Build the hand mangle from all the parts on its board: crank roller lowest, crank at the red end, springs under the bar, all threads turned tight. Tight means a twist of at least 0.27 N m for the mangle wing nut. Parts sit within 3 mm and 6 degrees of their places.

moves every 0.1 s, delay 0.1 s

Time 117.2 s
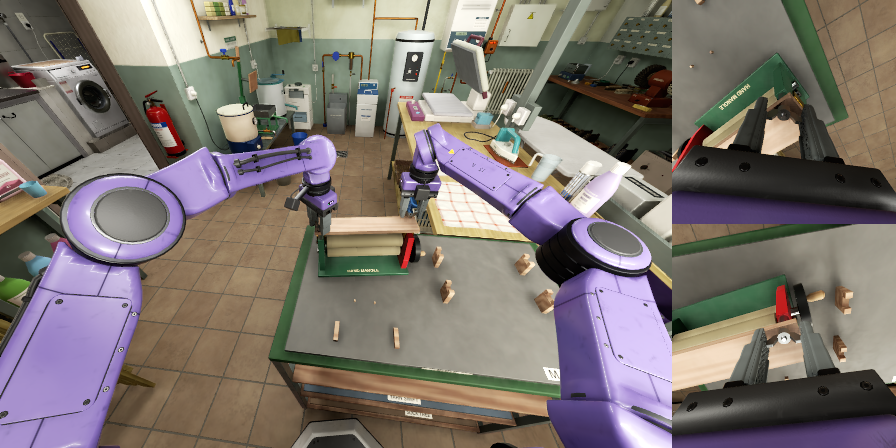C544 R557611378500600500596500473038e595566304 L490612364500600500447500585038e443543296

R499501500500574500500 L502498500500573499500
R499501500500574500500 L502498500500573499500
R499501500500574500500 L502498500500573499500
R499501500500574500500 L503498500500569499500
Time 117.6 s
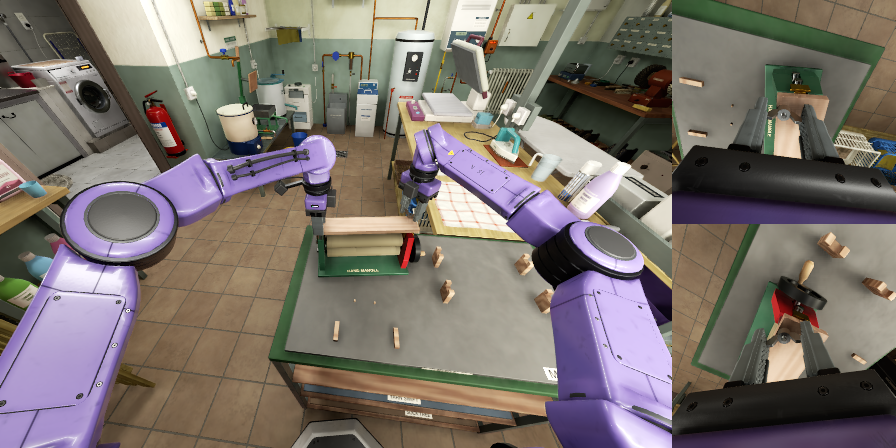C544 R557611378500600500545500410038e595569304 L489612364499600500527500596038e439547298

R499501500500574500500 L502498499500550499500e493511505
R499501500500573500500
R499501500500573500500e497513503 L502498499
R499501500500574500500
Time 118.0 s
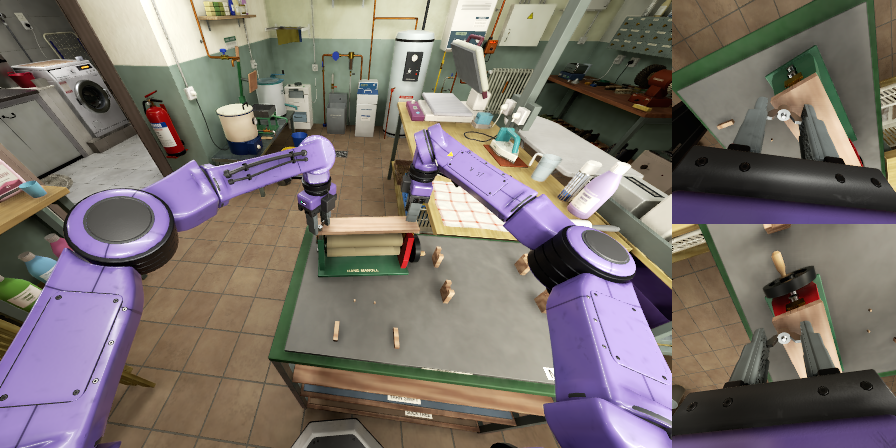C544 R557611378500600500464500407038e595571305 L489612364500600500565500576038e437550299

R499501501500574500500
R499501501500572500500
R499501501500562500500
R499501501501549500500
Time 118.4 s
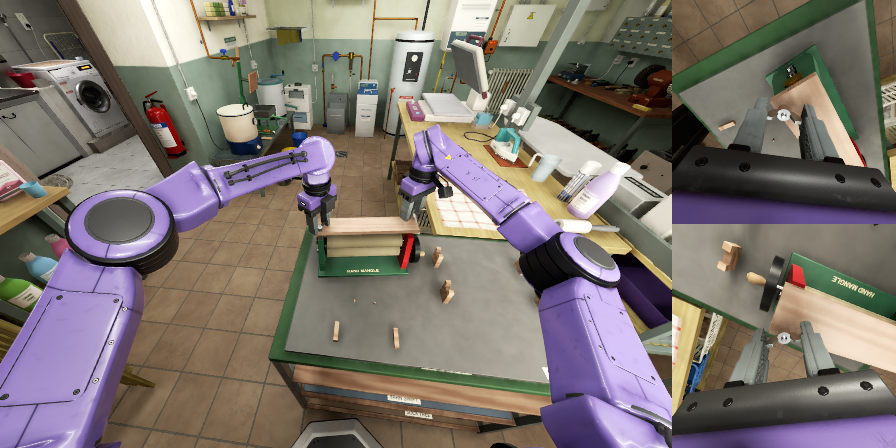C544 R557612378500600499408500461038e594575305 L489612364500600500565500576038e437551299

R500501501501531500500
hold
hold
hold
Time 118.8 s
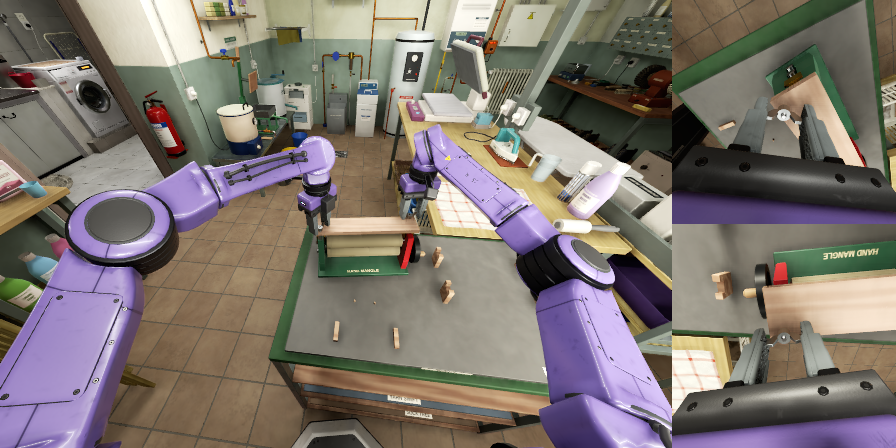C544 R557612378500600499401500487038e594576305 L489612364500600500565500576038e437550299

hold
R500501501501500500510 L502498499500500500510
R500501501501500500507 L502498499500500500507
hold
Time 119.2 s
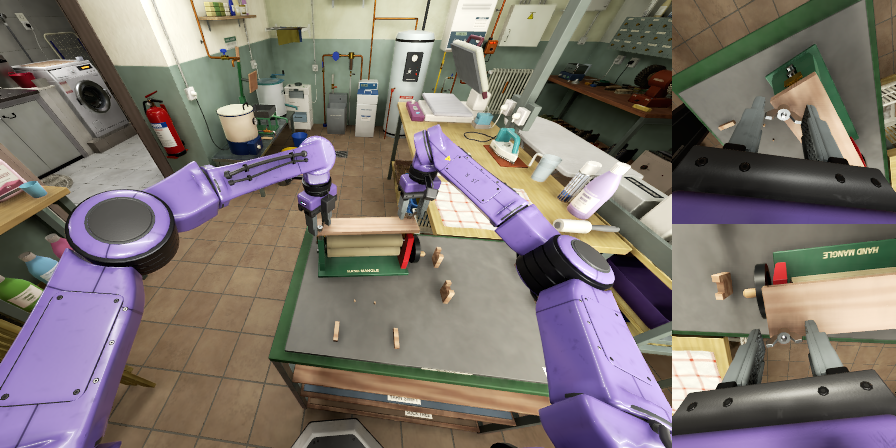C544 R557612378500600500401500487048e594577305 L490612364500600500565500576045e437550299

hold
R499500500500497500500 L500500499500496499500
R499500500500477500500 L500501499500477499500
R499499500500455500500 L500500500500455500500
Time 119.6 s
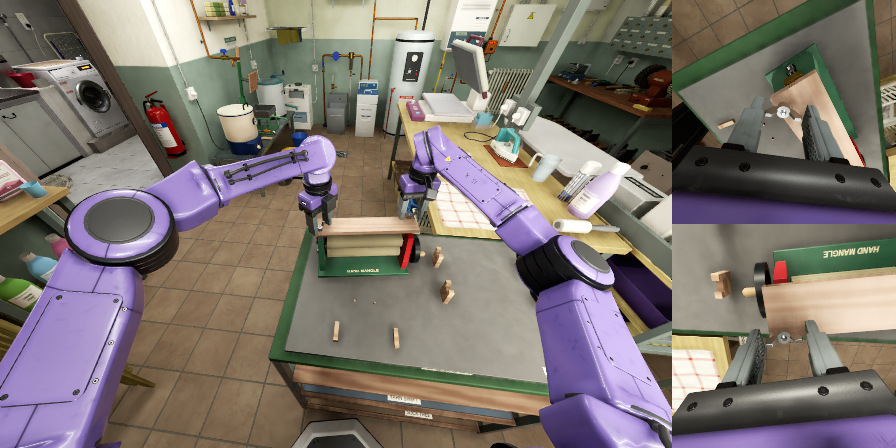C544 R556612378500600500402500481045e594576305 L490612364500600500560500580045e437550299

R500499500500437500500 L500500500500438500500e510489495
R501499500500430500500 L500499500500430500500
R501500499500428500500 L500499500500428500500
R500499500500428500500 L500499500500427500500e512488494
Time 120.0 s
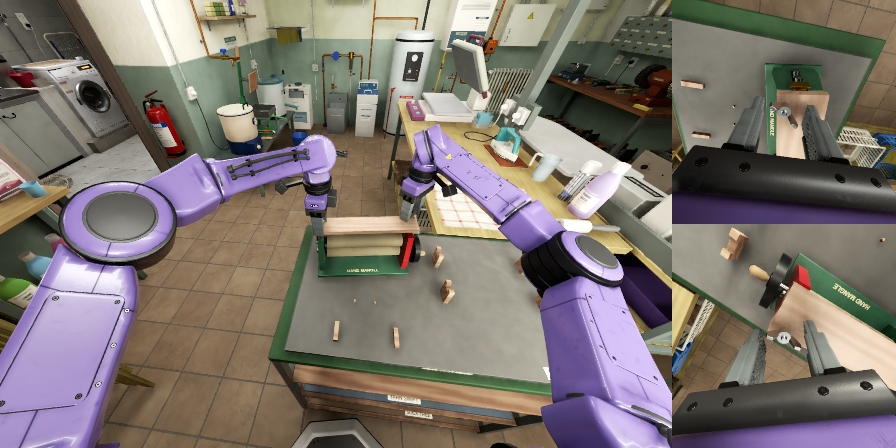C544 R556612378500600500441500419045e594573305 L490611364500600500490500600045e441545297

R500499500500428500500 L499499500500427500500
R500499500500427500500 L500500499500427500500
R500499500500427500500 L500499500500427500500
R500500499500427500500 L500500500500428500500
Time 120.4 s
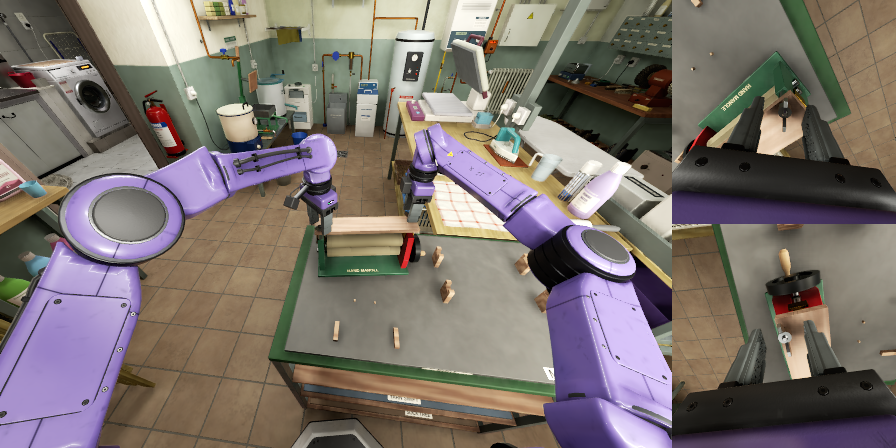C544 R556612378500600500520500402045e595569304 L490611364500600500419500559045e446541294

R500499500500427500500 L500499500500428500500e513491494
R500499500500427500500 L499499500500427500500
R500499500500427500500 L500499500500427500500
R499500500500429500500e500497499 L499500500500429500500
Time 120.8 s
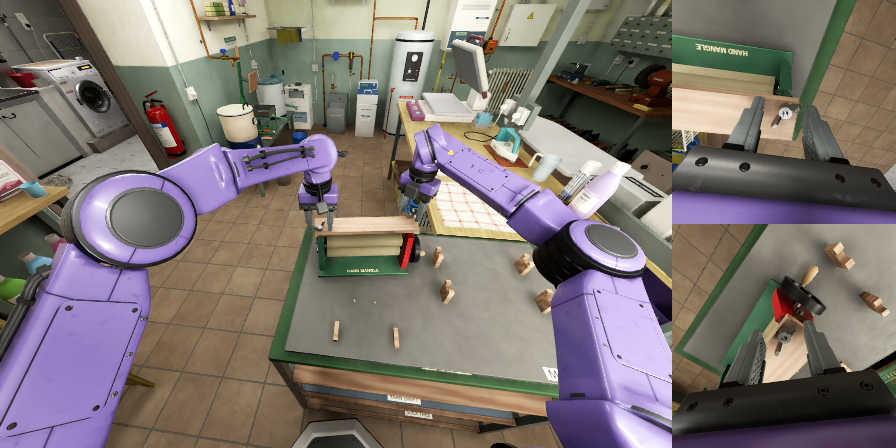C544 R556612378500600500586500450045e595566304 L490611364500600500402500480045e450538292

R500499500500438500500 L500500500500438500500
R500500500500451500500 L500499500501451500500
R500500500500469500500 L500499500501469500500
hold
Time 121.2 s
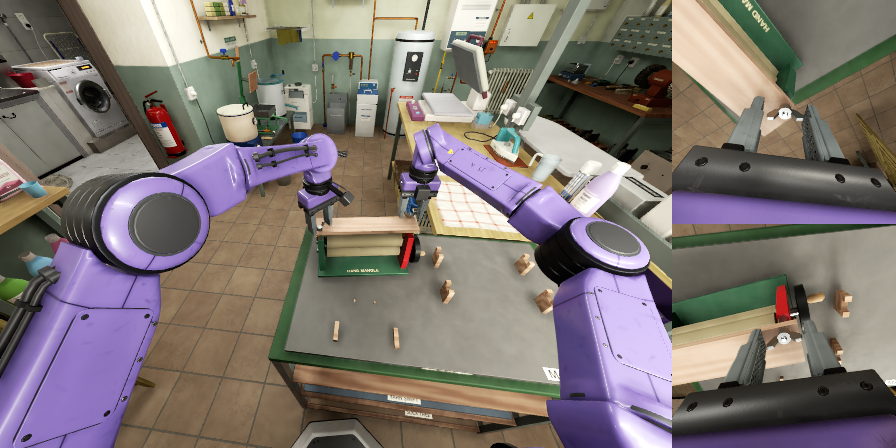C544 R556612378500600500600500508045e594565304 L490611364500600500431500427045e454537290

hold
R500499500501499500485 L500500500500499500484
hold
hold
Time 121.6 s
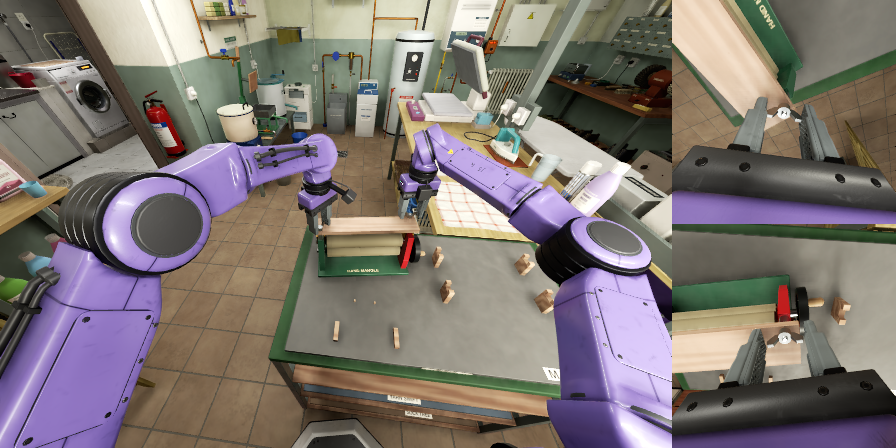C544 R556611378500600500599500513045e595565304 L490611364500600500435500424038e455536290

hold
hold
hold
R500500500499504500500 L501500500500504500500
R500501500499523500500 L501500500500523500500
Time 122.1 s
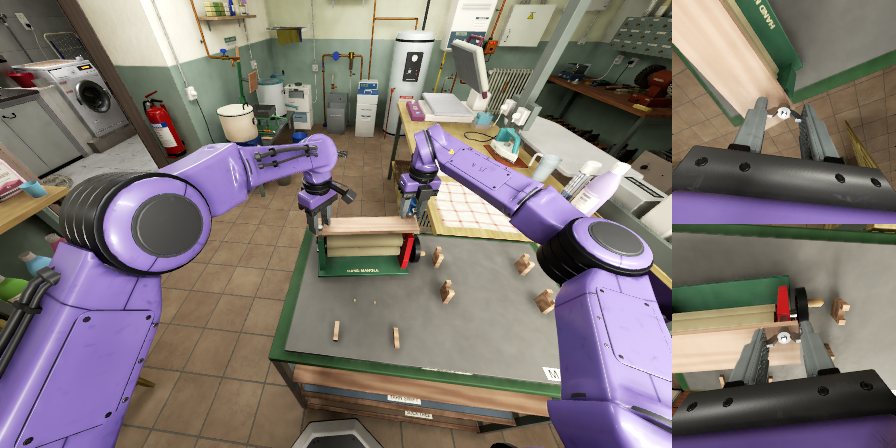C544 R557611378500600501599500513039e595565304 L490611364500600500435500424038e455536290

R500501500500545500500 L501500500500546500500
R500501500500562500500 L501500500499563500500
R499501500500570500500 L501500500499570500500e481509508
R499501500500572500500 L501500500499573500500
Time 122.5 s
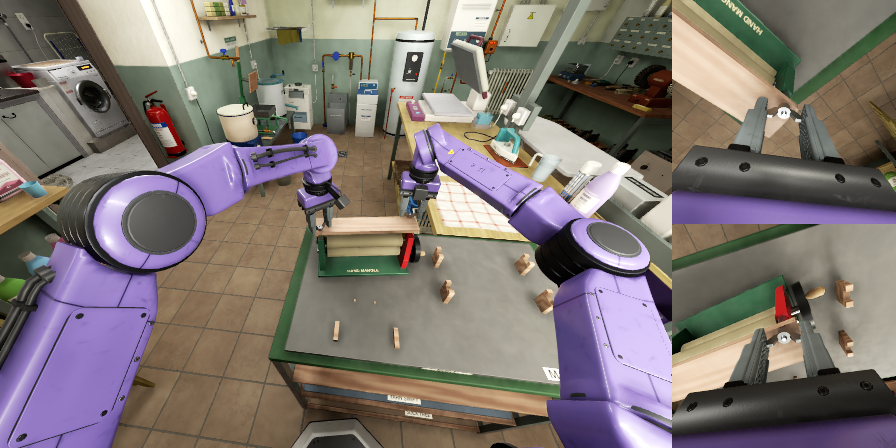C544 R557611378500600500593500464039e595567304 L490611364500600500407500464038e451538292

R499501500500573500500 L501500500499574500500
R499501500500573500500 L501500500500574500500
R499501500500573500500 L501500500500574500500
R499501500500573500500 L501500500500574500500
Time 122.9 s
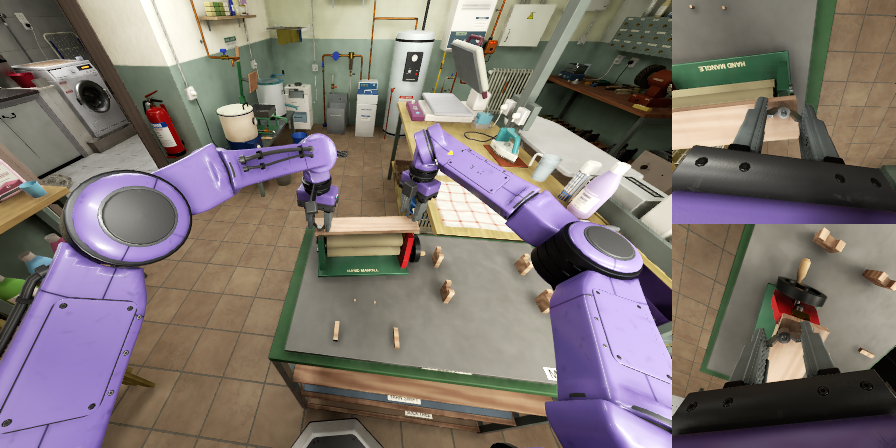C544 R557611378500600500536500407039e595569305 L490611364500600500411500545038e446541294

R499501500500573500500 L501500500500574500500e485513508
R499501500500573500500 L502500500500573500500
R499501500501573500500e498512503 L502500500500573500500
R499501501501573500500 L502500500500574499500
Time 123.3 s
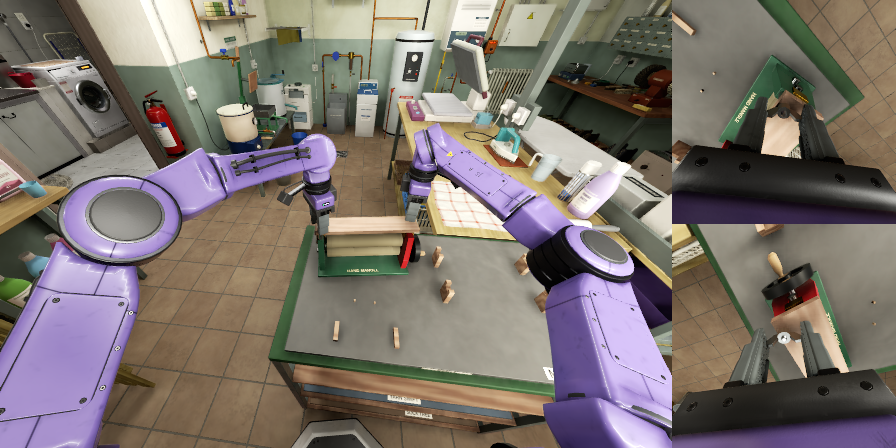C544 R557611378501600500455500411039e595572305 L490611364499600500473500596038e441545297

R499501501501572500500 L502500500500574499500
R499501501501570500500 L502500500499574499500e489517506
R499501501501565500500 L502500500499570500500
R499501501501546500500 L502500500499550499500
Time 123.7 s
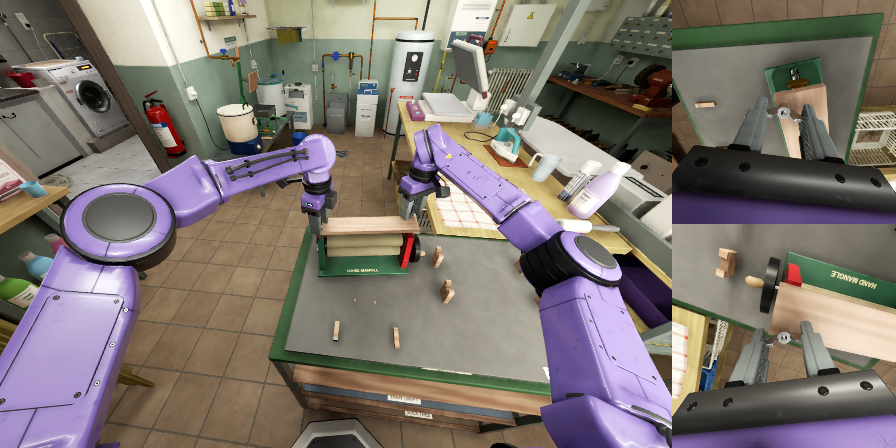C544 R557611378500600499404500472039e594575305 L490611364500600500553500585038e438550299

L501500499499528500500
hold
hold
hold
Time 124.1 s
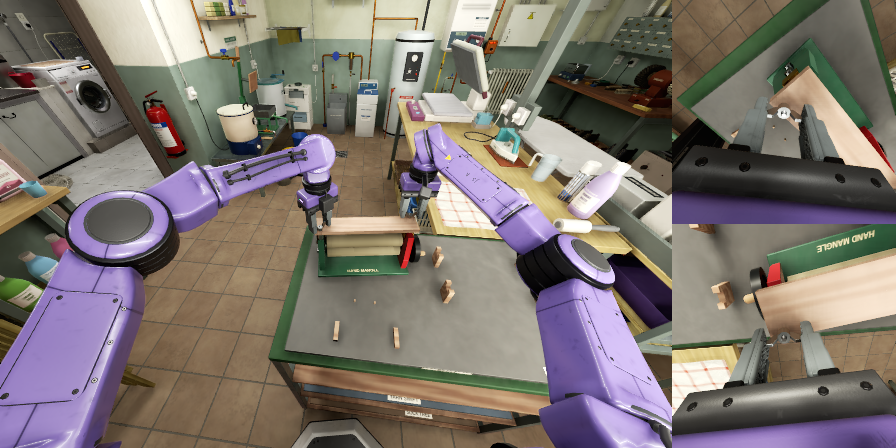C544 R557611378500600500400500502039e594576305 L490611364500600500578500563038e437551299

hold
R500501501500500500510 L501500499500501500510
R500501501500500500507 L501500499500500500507
L500500500500500500500
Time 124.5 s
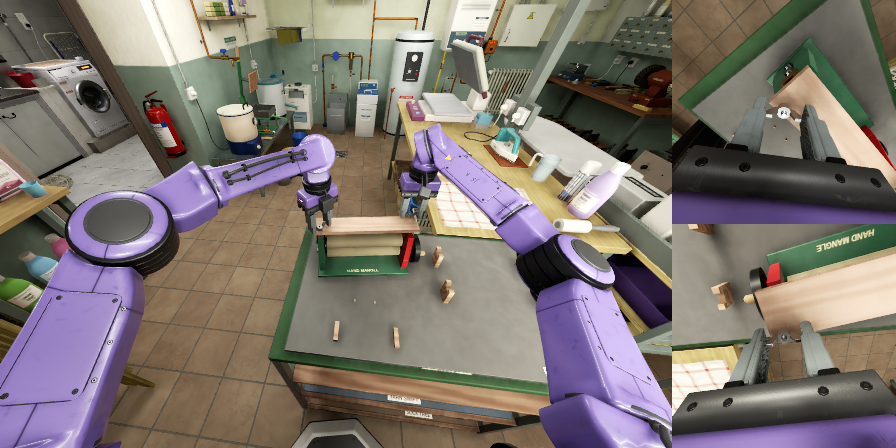C544 R556612378500600499400500503046e593576306 L490611364500600500579500562048e437551299

hold
R500499500501487500500 L500500500499488500500
R500499500501465500500 L500500500500466500500
R500499500500444500500 L500500500500445500500e506490497
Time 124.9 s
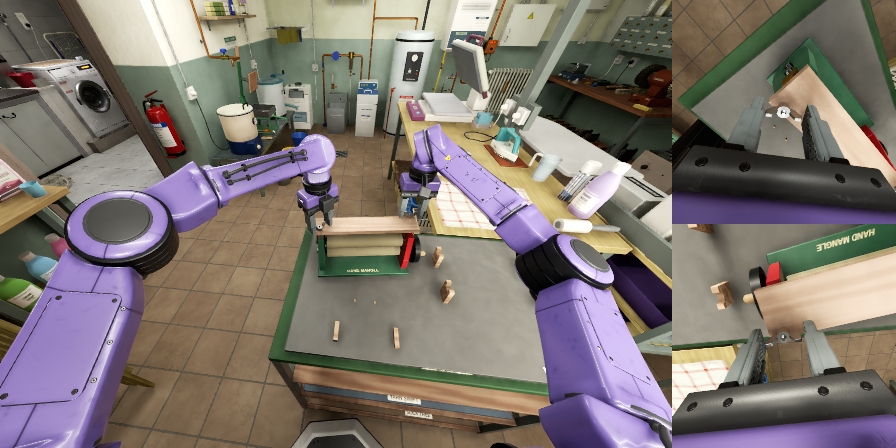C544 R557612378500600500400500496046e594576305 L490611364500600500574500567045e438550299

R500499499500433500500 L500499500500433500500
R500500499500429500500 L500500499500429500500
R500500500500428500500 L499499500500427500500
R500500500500427500500e501493499 L500500500500427500500e511488494
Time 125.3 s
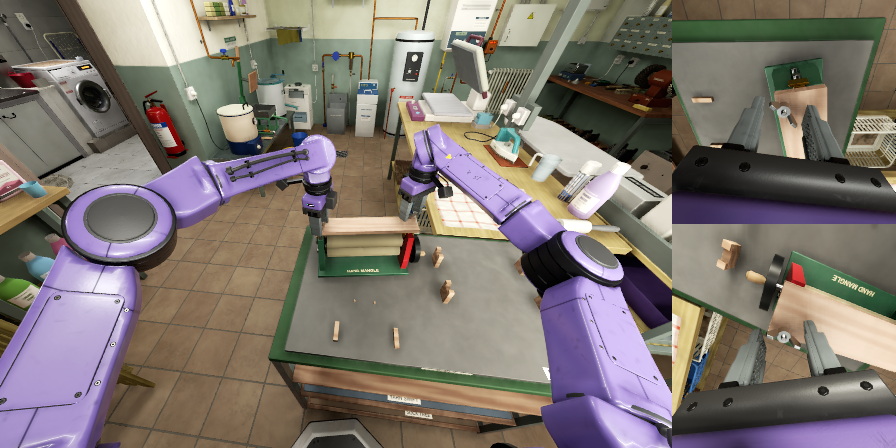C544 R556612378500600500429500429046e595573305 L490612364500600500509500600045e440546297

R500499500500427500500 L500499500500427500500
R500500500500427500500 L500500500500428500500
R500500500500427500500 L500500500500428500500
R500500500500428500500 L500500500500427500500
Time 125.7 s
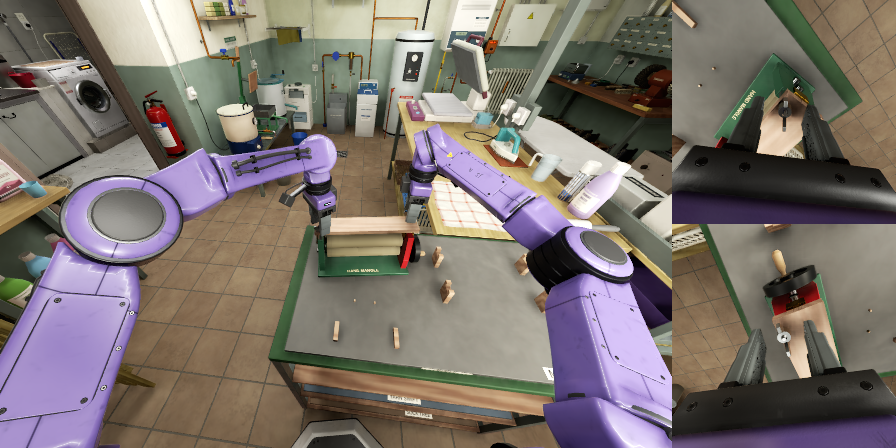C544 R556612378500600500505500400046e595570304 L490611364500600500432500574045e445542295

R500499500500428500500 L500499500500427500500e514491493
R500499500500427500500 L500499500500427500500
R500499500500427500500 L500499500500428500500
R500500500500433500500 L499500500500433500500
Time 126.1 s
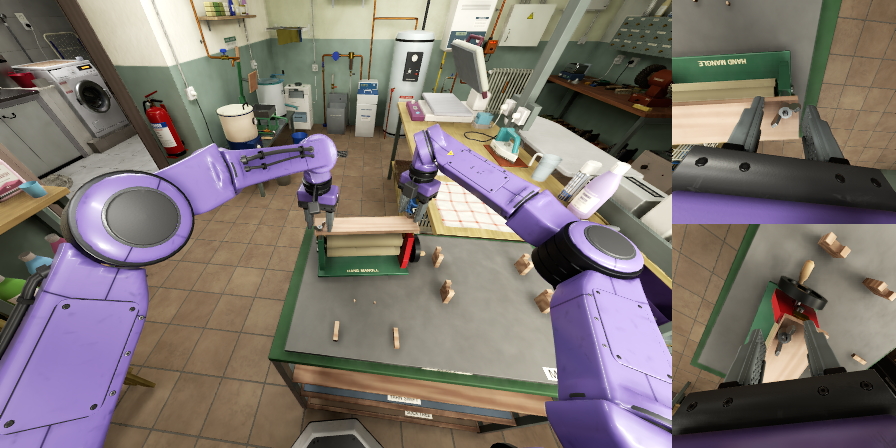C544 R556612378500600500577500437046e595567304 L490611364500600500400500499045e450538293

R500500500500444500500 L499500500500444500500
R500500499500460500500 L500500500500460500500
R500499500500477500500 L500499500500477500500
hold
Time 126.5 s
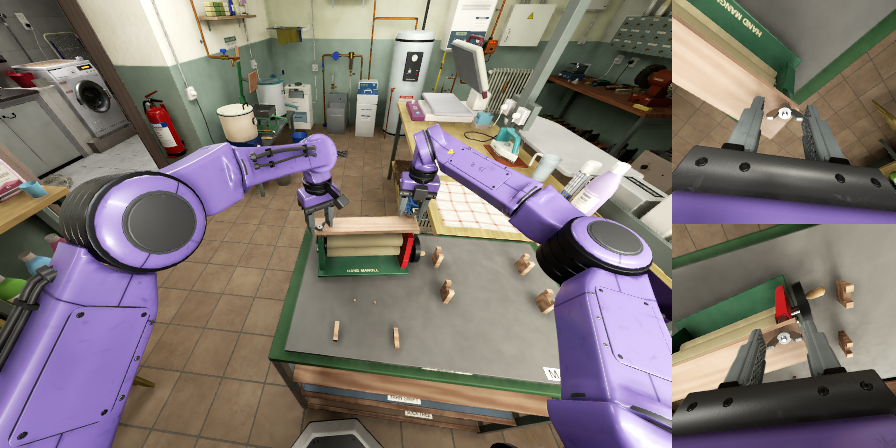C544 R556612378500600500600500493046e595565304 L490611364500600500419500442045e454537291

hold
R499500500500500500484 L500500499500500500485
hold
hold
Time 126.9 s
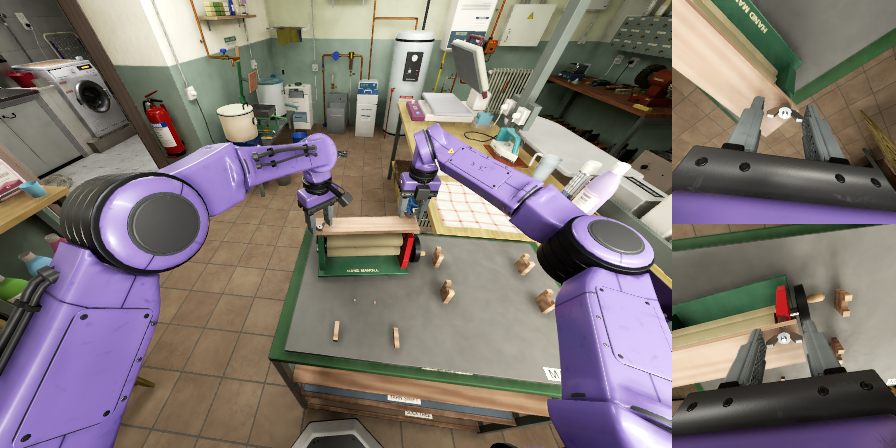C544 R556611378500600500600500498039e595565304 L490611364500600500422500438045e454537291

hold
hold
L500500501
R500500499500512500500 L500500501500512500500
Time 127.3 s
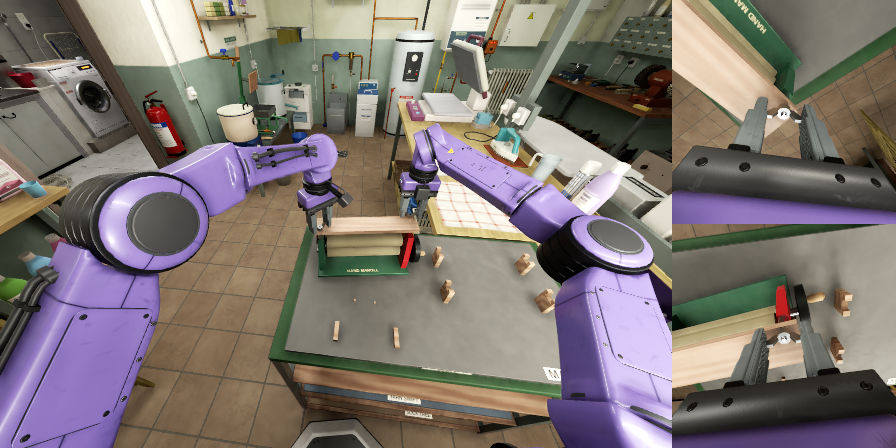C544 R557611378500600500600500497038e595565304 L490611364500600500421499438038e454537291

R500500499500534500500e501507500 L500500501500535500500e489504505
R499500499500555500500 L500500501500555499500
R499500499500567500500 L500500501500567499500
R499500500500572500500 L500500501500572499500
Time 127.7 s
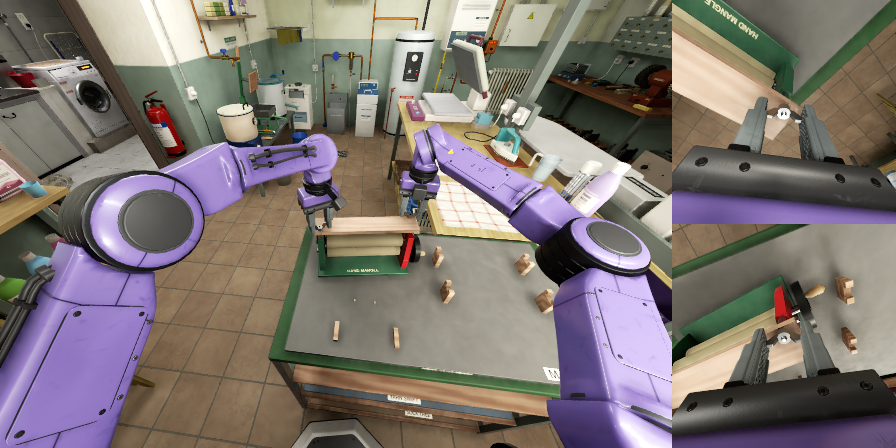C544 R557612378500600500591500460038e595567304 L490611364500600500404500473038e450538292

R499500500500573500500 L501500501500573499500
R499500500500574500500 L501500501500574499500
R499500500500574500500 L501500501500573499500e484512508
R499500500500574500500 L502500501500574499500
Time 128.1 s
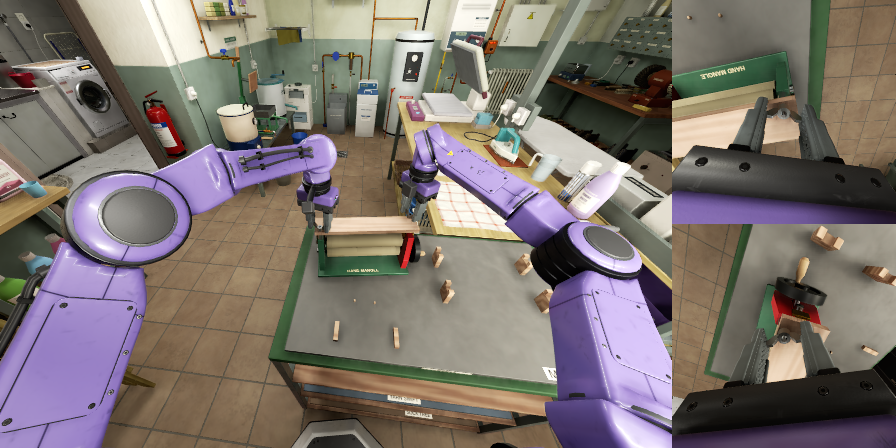C544 R557612378500600500532500405038e595569305 L490611364499600500415500553038e445541295

R499500500500573500500 L502500501500574499500
R499500500501573500500 L502500500500574499500
R499500501501573500500e498513502 L502500500500573499500e486516508
R499500501501574500500 L502500500499573499500
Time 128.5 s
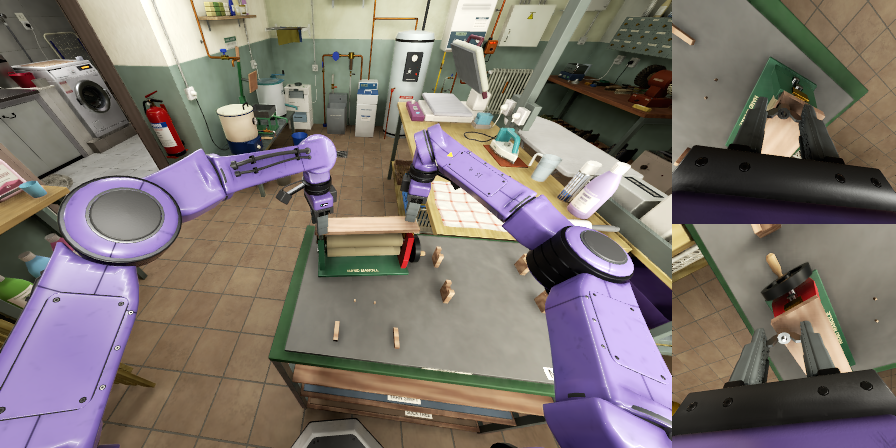C544 R557612378500600500451500413038e595572305 L489611364499600500482500598038e441545297

R499500501501574500500 L502500500499574499500
R499500501501568500500 L503500499499574499500
R499500501501557500500 L502500499499573500500e491518507
R499500501501541500500 L502500499499561500500
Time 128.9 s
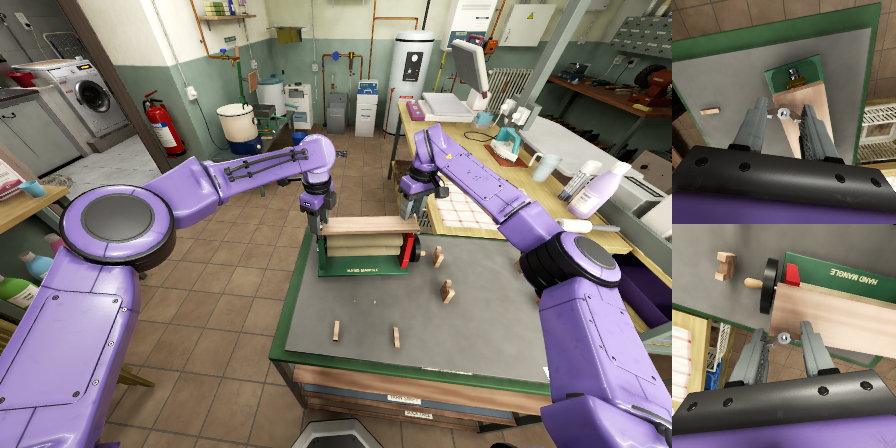C544 R557611378500600499403500474038e594575305 L489611364500600501561500580038e437550299

L502500499499539500500
R500500501501510500500
hold
hold
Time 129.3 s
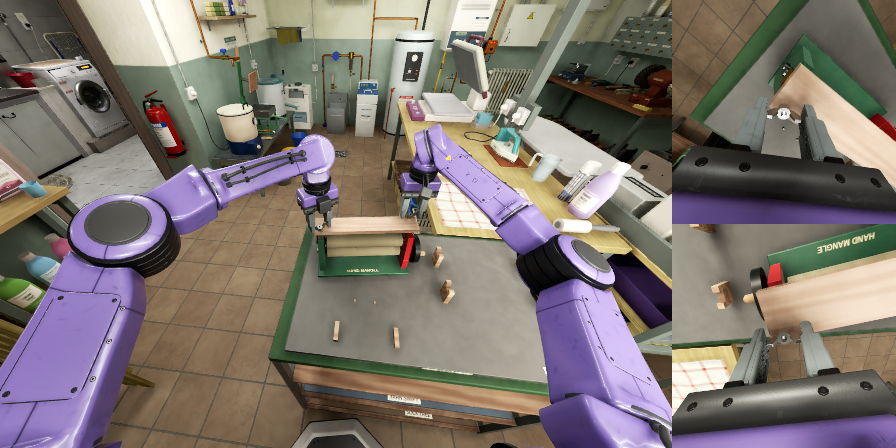C544 R557612378500600499400500501038e594576305 L490611364500600501588500547038e436553300

hold
R500500501501501500510 L502500499499500500510
R500500501501501500507 L502500499499500500507
hold
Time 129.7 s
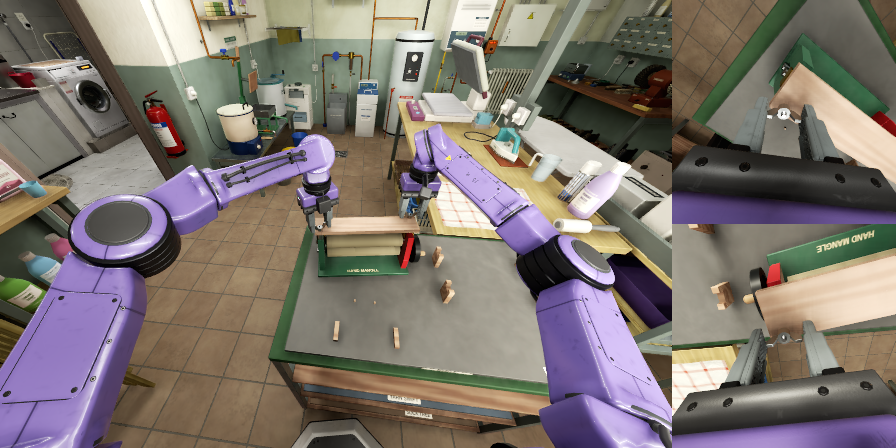C544 R557612378500600500400500502048e594577305 L490611364500600501589500546038e436553300

R501500500500500500500
hold
L500500499
R499500500500496500500 L499500499500496500500
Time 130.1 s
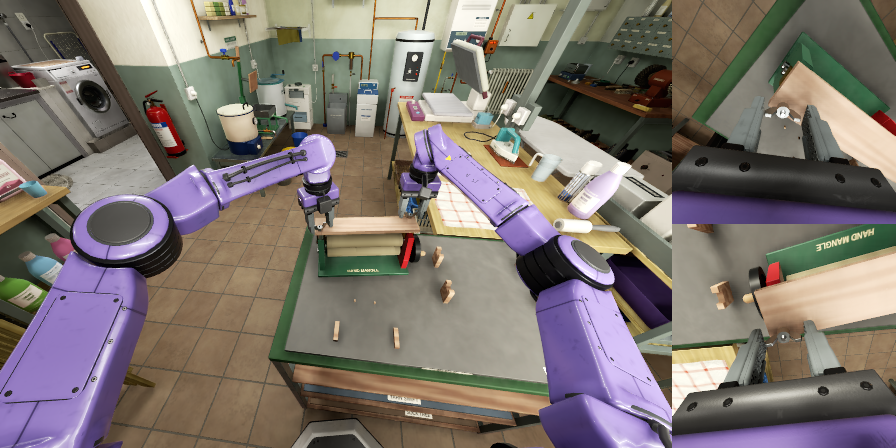C544 R556612378500600500400500502045e594577305 L490611364500600500589500546045e436553300

R499500500500477500500 L499500499500477500500
R499500500500454500500 L500500500500455500500
R500499500500437500500 L500500500500438500500
R501499500500430500500 L500499500500430500500e508486495
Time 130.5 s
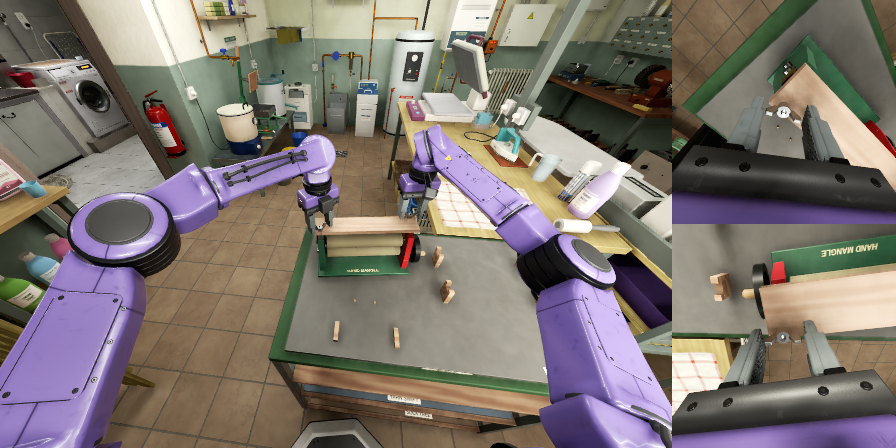C544 R556612378500600500404500472045e594575305 L490611364500600500571500570045e438550299

R501500500500428500500 L500499500500428500500
R500500500500428500500 L499499500500427500500
R500500500500428500500 L499500500500427500500
R500500500500428500500 L500499500500428500500
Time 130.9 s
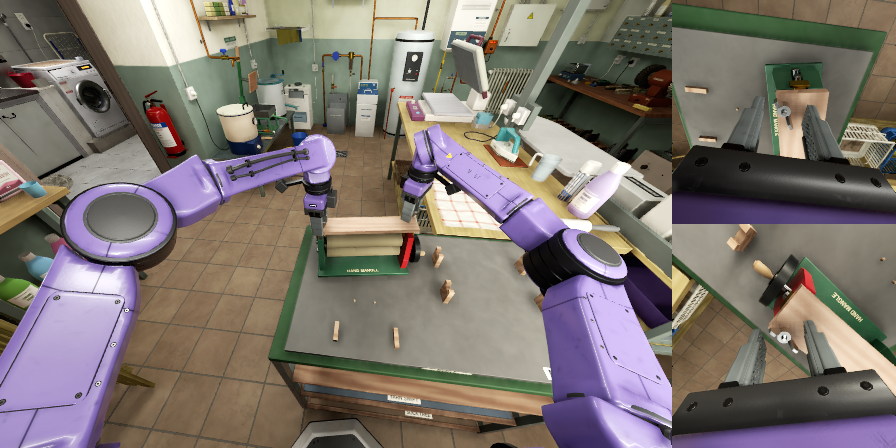C544 R556612378500600500455500411045e594571305 L490611364500600500497500600045e441545297

R500499500500427500500 L500500500500428500500e512488494
R500499499500427500500 L500499500500428500500
R500499500500427500500 L500500500500427500500
R500500499500427500500e502495498 L499500500500427500500
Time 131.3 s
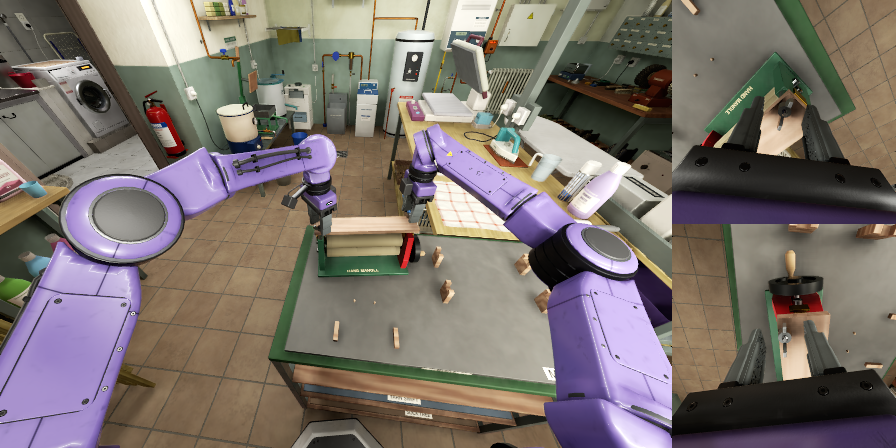C544 R556612378500600500536500407045e595568304 L490612364500600500424500565045e445541295

R500500500500427500500 L500500499500427500500
R500500500500429501500 L500499500500429500500e514493493
R500500500500438500500 L500499500500438500500
R500499500500451500500 L500499500500451500500
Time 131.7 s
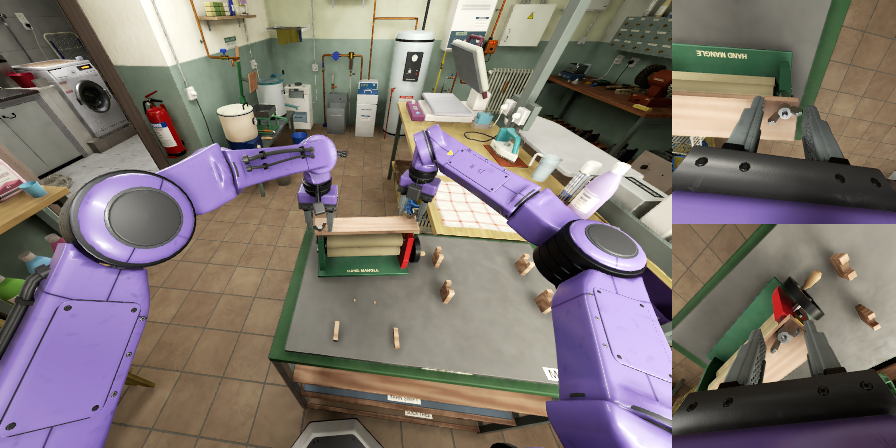C544 R556612378500600500593500463045e595566304 L490611364500600500401500488045e450538292

R499500500500469500500 L499500500500469500500
hold
R500500500 L500500500
R500499500500499500485 L500500500500499500484
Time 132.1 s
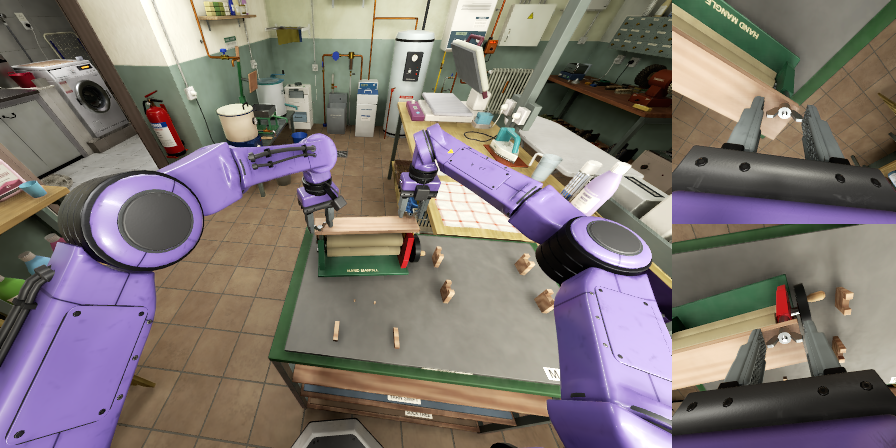C544 R556612378500600500600500497045e595565304 L490611364500600500411500455045e452537291

hold
hold
hold
R500499499500504500500 L501500500500504500500
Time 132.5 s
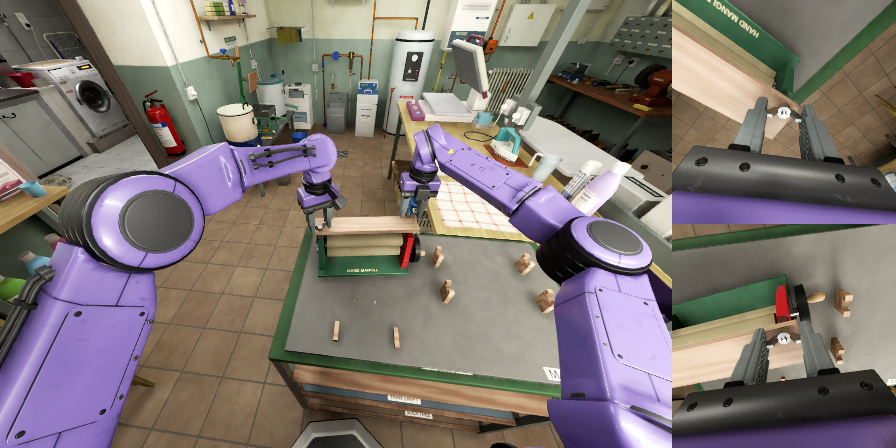C544 R556612378500600500600500498039e595565304 L490611364500600500411500454038e452537291

R500499499500523500500 L501500500500523500500
R499500499500545500500 L501500500500546499500
R499500500500563500500 L501500500500563499500
R499500500500570500500 L501500500500571499500e482509508
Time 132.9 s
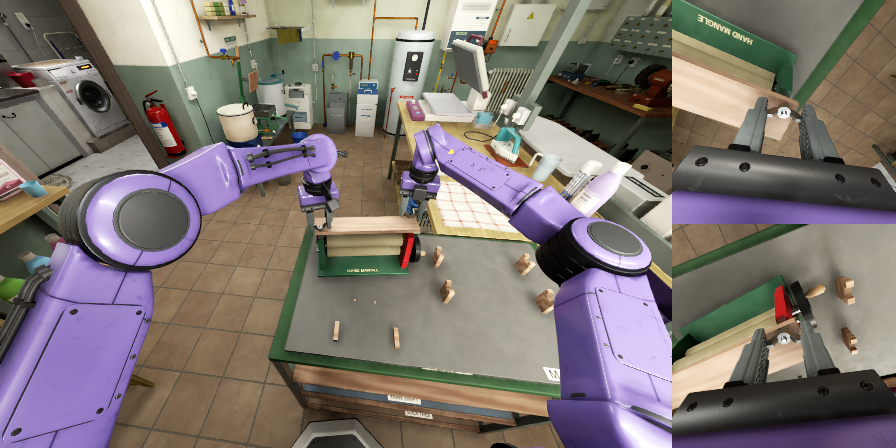C544 R557612378500600500591500460039e595566304 L490611364500600500400500492038e450538292

R499500500500573500500 L501500500500573500500
R499500500500573500500 L501500500500573500500
R499500500500573500500e499511502 L501500500500573500500
R499500500500574500500 L501500500499574500500
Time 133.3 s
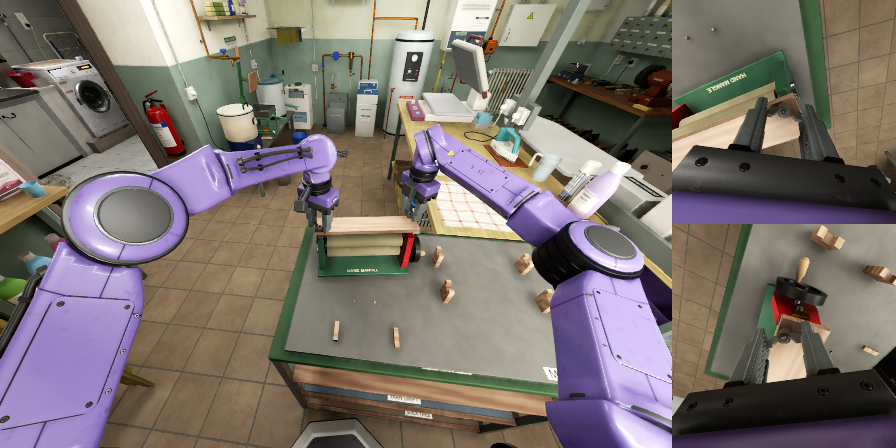C544 R557612378500600500532500405039e595569304 L490611364500600500426499568038e445541295

R499500500500574500500 L501500500499574500500e485515507
R499500500500574500500 L501500500499574500500
R499500500500573500500 L501500500499574499500
R499500501500573500500 L501500500499574499500
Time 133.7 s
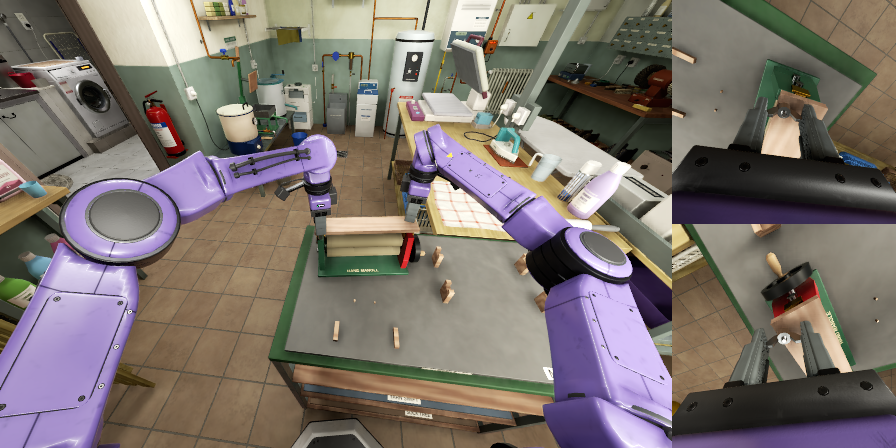C544 R557612378500600500451500413039e595572305 L490611364499600500501500600038e440546297

R499500501500573500500 L501500500499573499500e488517507
R499500501500572500500 L501500500499573499500
R499500501501564500500 L501500500499573500500
R499500501501551500500 L501500500499570500500
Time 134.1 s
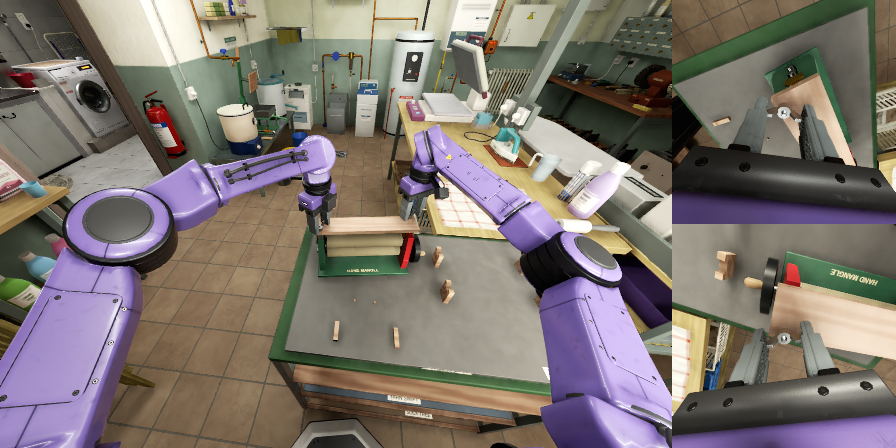C544 R557612378500600499403500474039e594575305 L490612364500600501574500567038e437551299

R499500501501533500500 L501500500499551500500e496513504
hold
hold
hold
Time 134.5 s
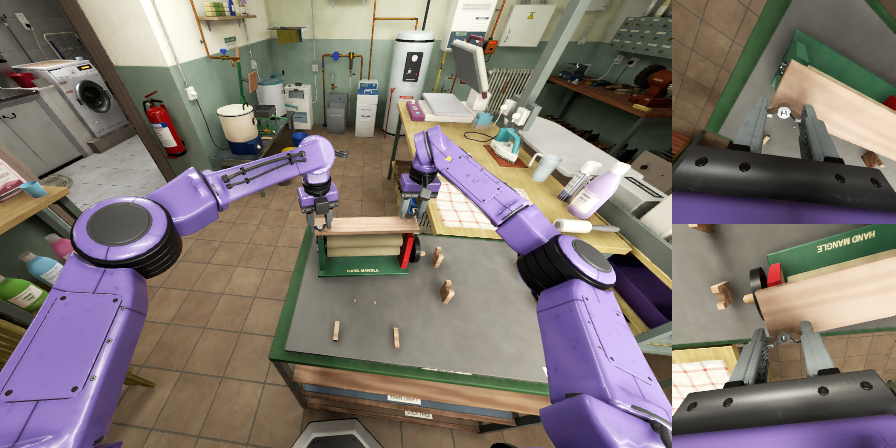C544 R557612378500600500400500502039e594576305 L490612364500600500596500529038e435554300

hold
hold
R500500501500500500510 L501500500500501500510
R500500501500500500507 L501500500500501500508
hold
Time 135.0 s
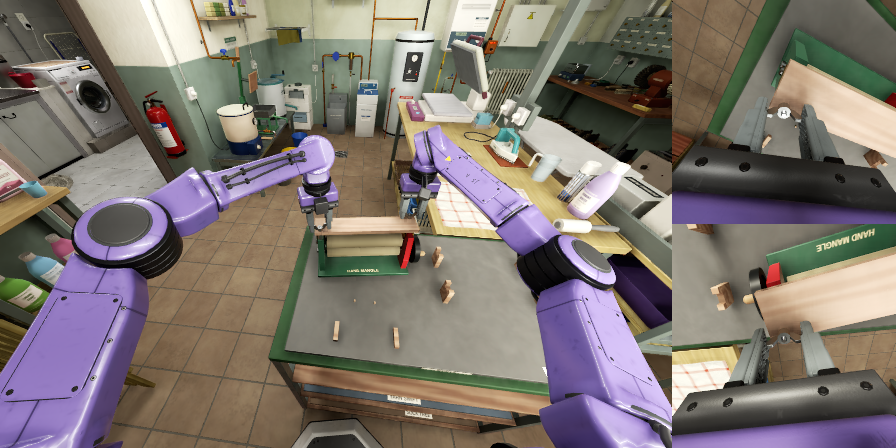C544 R556612378500600500400500503048e594576305 L490612364500600500596500528048e435554300

hold
R500499500500488500500 L500499499500487500500
R500499500500466500500 L500499499500465500500
R500499500500445500500 L500499499500445500500
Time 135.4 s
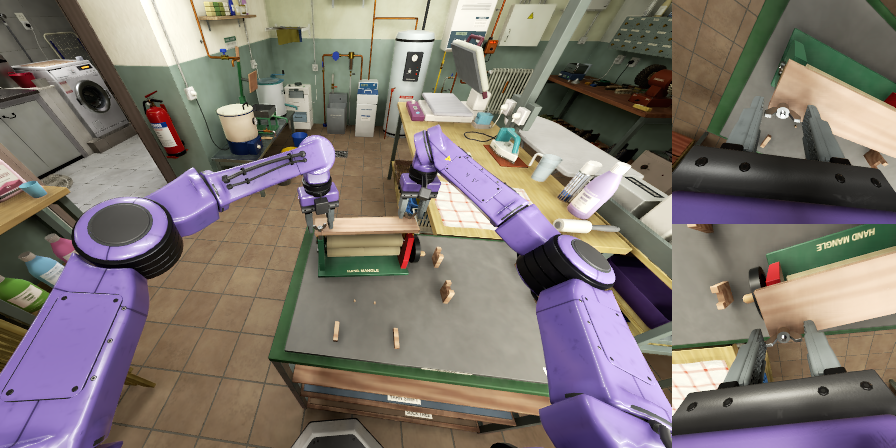C544 R556612378500600500400500496046e594576305 L490612364500600500594500534046e436553300

R500500500500433500500 L500500500500433500500e508487496
R500500500500429500500 L500500500500429500500
R500500500500428500500 L499500500500428500500
R500500499500427500500 L499500500500427500500
